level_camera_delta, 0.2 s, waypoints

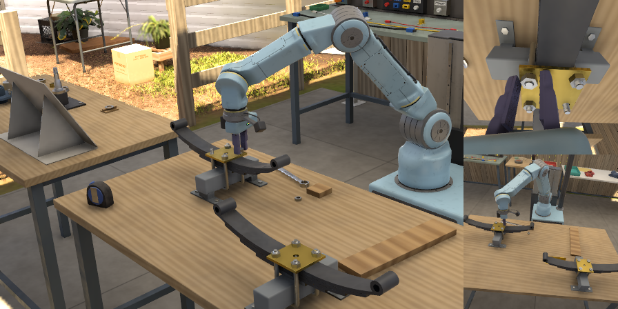R -31 698 1779, -1 100 -1, -56 -1 -83, 25. Camera 824, -3 37 93, 100 7 0

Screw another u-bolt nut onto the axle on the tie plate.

R505500498500445501500
